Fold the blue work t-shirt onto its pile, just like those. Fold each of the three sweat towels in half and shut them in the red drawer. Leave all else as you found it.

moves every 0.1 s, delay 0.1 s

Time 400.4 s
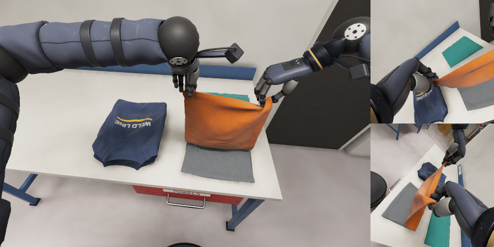C549 R562588338495600502401495514000t516544622i521558625m504555623r487553622l472555609e626561270 L505582345501600505489505401000t516463626i525448626m505449626r487453622l473451609e420538312 E506549

R498515486499504500500 L498514486
R498515486499504501500 L498514486
R499515486499504501500 L499514487e498502500
R499515487500504500500 L499514487500501500500
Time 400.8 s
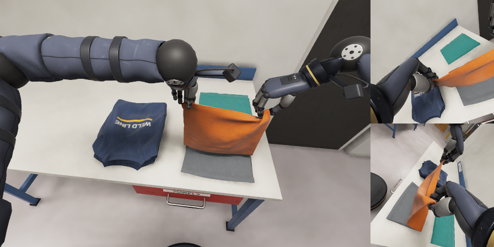C549 R562595332494600501402494520000t516544622i521558625m504555623r487553622l472555609e630564263 L504588339501600505489505401000t516463626i525448626m505449626r487453622l473451609e420540312 E506549

R499515487500504500500 L498513486
R498515486499504500500 L498514487
R498515486499504500500 L498514487
R499515487500504500500 L498514486
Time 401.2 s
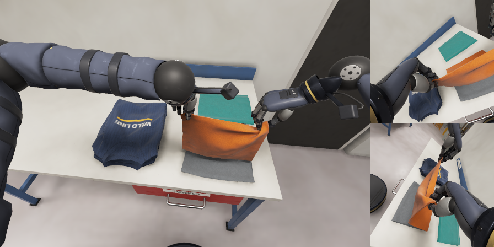C549 R561602326495600501404495526000t516544622i521558625m504555623r487553622l472555609e632565258 L504594333501600505488505401000t516463626i525448626m505449626r487453622l473451609e419543313 E506549

R499515487500503500500 L498514486
R498515486500503500500 L499514487
R499515486500504500500 L499515487
R499515486500504500500 L498515487
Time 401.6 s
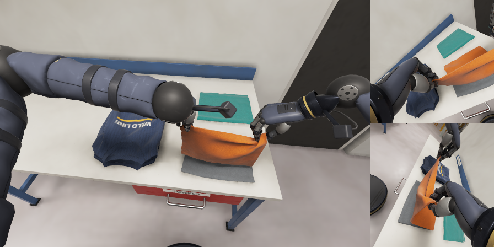C549 R561607321495600501405495531000t516544622i521558625m504556623r487553622l472555609e634566253 L503600328501600505488505401000t516463626i525448626m505449626r487453622l473451609e420545313 E506549

R499515487500504500500 L498515486
R498515487500504500500 L498514486
R498515487500504500500 L498514487e505505501
R499515487500504500500 L499514488
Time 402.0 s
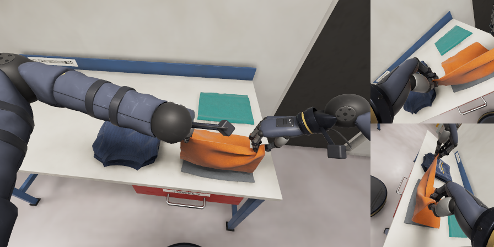C549 R560615315495600502407495537000t516544622i521558625m504556623r487553622l472555609e636567246 L502607321501600505488505401000t516463626i525448626m505449626r487453622l473451609e421550314 E506549

R499513488500503500500 L499512489
R499509491500502500500 L499509491
R499506495500502500500 L499506494
R499503498 L499504497
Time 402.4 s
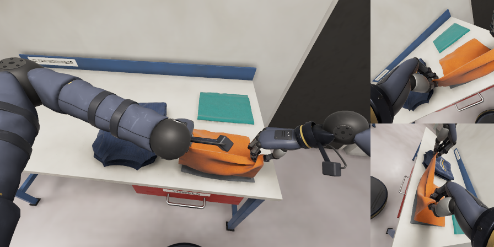C549 R559620310495600502409495541000t516544622i521558625m504556623r487553622l472555609e637567243 L502611317501600505488505401000t516463626i525448626m505449626r487453622l473451609e423552315 E506549

R500501499
hold
hold
L500499500
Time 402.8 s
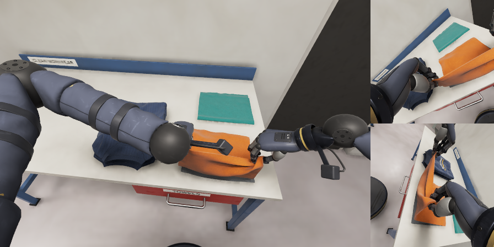C549 R559620310495600502409495542000t516544622i521558625m504556623r487553622l472555609e637567242 L502612316501600505488505401000t516463626i525448626m505449626r487453622l473451609e423552314 E506549

hold
hold
R500501501 L500501503499500500500
R500502503500501500500 L501502507
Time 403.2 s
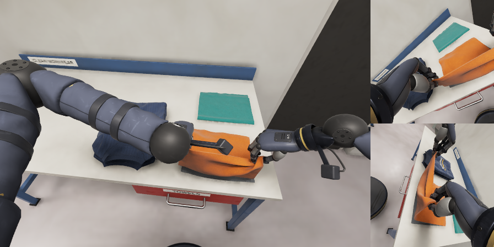C549 R559620310495600502409495542000t516544622i521558625m504556623r487553622l472555609e637567243 L502612317501600505488505401000t516463626i525448626m505449626r487453622l473451609e422552314 E506549

R501504506500502500500e499498504 L501504512498500500500
R501506509500503500500 L502506515497500500500
R502506511500504500500 L502507518496500501500
R502507512500504500500 L502507520496500501500
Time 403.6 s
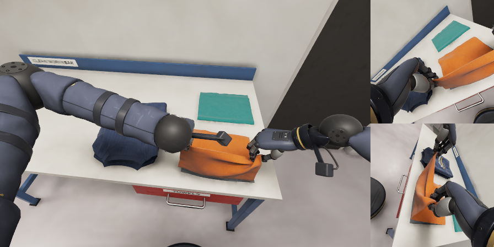C549 R560623314495600502411495546000t516544622i521558625m504556623r487553622l472555609e637567245 L503615323500600500488500401000t516463626i525448626m505449626r487453622l473451609e421554314 E506549

R502507513501504500500 L503508520496499500500
R502507513501504500500 L503508520497499500500e500500501
R502507513500504499500 L503507519497500500500
R502507514500503499500 L503507520496500500500
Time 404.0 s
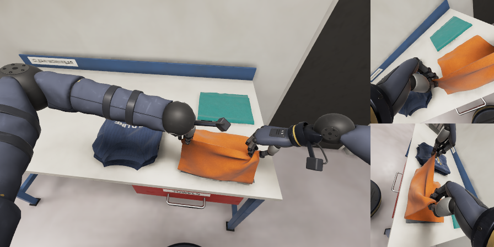C549 R561625319495600503414494550000t516544622i521558625m504556623r487553622l472555609e636569247 L504618331499600495489495401000t516463626i525448626m505449626r487453622l473451609e421554314 E506549

R502506515500503499500 L502507520496500500500
R502506516 L502507520497500500500
R502506517500502500500 L502507520497500500500
R502506517500503500500 L503507521496500501500
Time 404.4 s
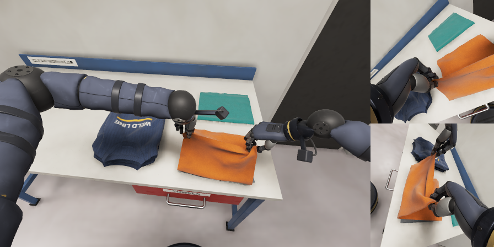C549 R562628326496600502416496553000t516544622i521558625m504556623r487553622l472555609e634571251 L505621339499599489489489401000t516463626i525448626m505449626r487453622l473451609e423555314 E506549

R502506517500503499500 L503507520496500501500
R502506518500503499500 L503508520497500500500
R502507518500503500500 L502508519497500500500e508501502
R502508517500503500500 L502509519496500500500
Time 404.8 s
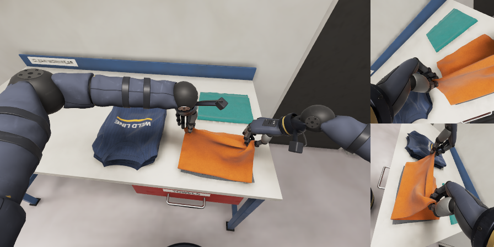C549 R563632334497600502418496558000t516544622i521558625m504556623r487553622l472555609e630574257 L506625349498598483489483402000t516463626i525449626m505449626r487453622l473451609e427557315 E506549

R502508515 L502509519496500500500
R502509515499502499500e493502511 L502510517496500500500
R502511515e492503512 L503511517496500500500
R501512514499501500500e492505511 L502513517496500501500
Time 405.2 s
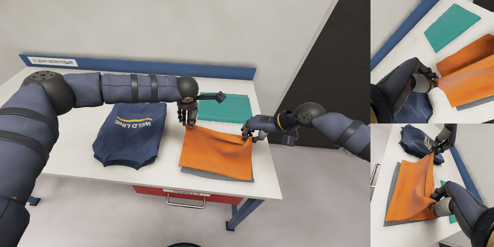C549 R564636340498600501420498560000t516544622i521558625m504556623r487553622l472555609e628576261 L507629356498597477489477403000t516463626i525449626m505449626r487453622l473451609e430560316 E506549

R501513513499501500500 L502514517496500501500
R502513514499502500500 L502514516495500500500
R502514514 L502515515495500500500
R502514513499501500500 L502515515496500501500
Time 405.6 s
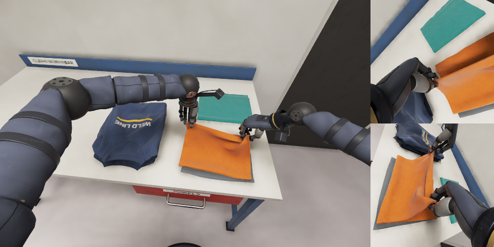C549 R564641347497600499421498562000t516544622i521558625m504556623r487553622l472555609e624579266 L508635363497595470489469405000t516463626i525449626m505449626r487453622l473451609e436563317 E506549

R502515512499502500500 L502516515496500501500
R501516512499502500500 L502516514496500500500
R502516512499502500500 L502517513496500500500
R501516512498502500500 L502516513495500501500
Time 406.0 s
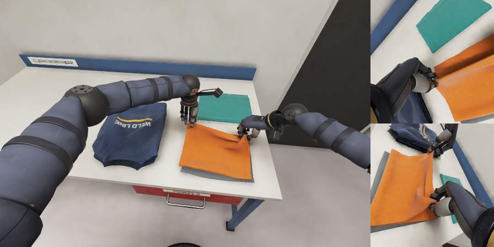C549 R565649353497600497423500564000t516544622i521558625m504556623r487553622l472555609e619583271 L509643370496592462489462408000t516463626i525449626m505449626r487453622l473451609e447570316 E506549

R501517511498502500500 L502517512495500501500
R501518510498502500500 L502518512496500501500
R502517509498502500500 L501518510496500501500
R501515508 L501516509496500500500
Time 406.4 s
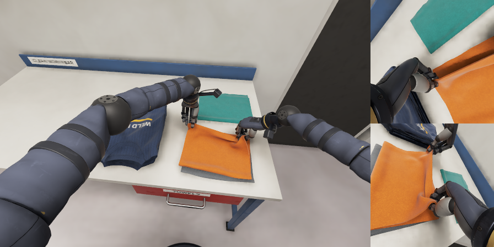C549 R566657357496600493425502566000t516544622i521558625m504556623r487553622l472555609e613587275 L510651374494589455490455412000t516463626i525449626m505450626r487453622l473451609e462575313 E506549

R500512506499501500500 L501511506
R500508504 L500506502499500501500
R500503502500501499500
L499500500
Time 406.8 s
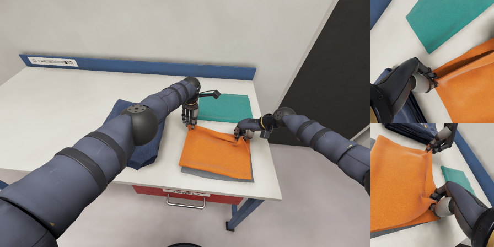C549 R566661359496600492426503567000t516544622i521558625m504556623r487553622l472555609e610589277 L510654375494588452490452413000t516463626i525449626m505450626r487453622l473451609e476577308 E506549

hold
R500500500
hold
hold
hold
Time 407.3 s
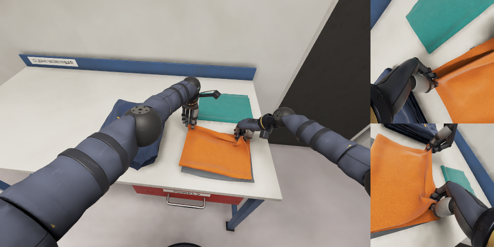C549 R566661359497600492426503567000t516544622i521558625m504556623r487553622l472555609e610589277 L510654376494588453490452413000t516463626i525449626m505450626r487453622l473451609e476577308 E506549

R500501502t502516493 L500502501502499499500t502471488i495515493m500507496r500499500l499499500e482501507
R500502505m501496499 L500504501505499499500t501481493i496509496m500503498r500497500l499496500e464502512
R500501505t501510496i499490497m501498500r500501500l500501500 L498505501506500499500t500496497i498497499m499495499r500491500l499491500
R500501503t500498500i500498499m500502501r500506500l500506500 L499503501505500499500t500498499i498498499r500493500l499494500
